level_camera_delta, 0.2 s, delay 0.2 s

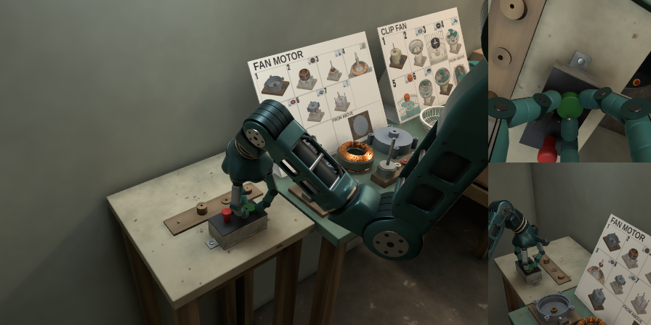R 6 546 618, 2 100 1, 52 -1 -86, 22, tips 0 -19 151, 17 10 152, -16 9 151. Base. Camera 606, 0 57 82, 100 1 0

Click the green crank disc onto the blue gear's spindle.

R500497500500500500486t500512495i484489490m515491492 B500500500
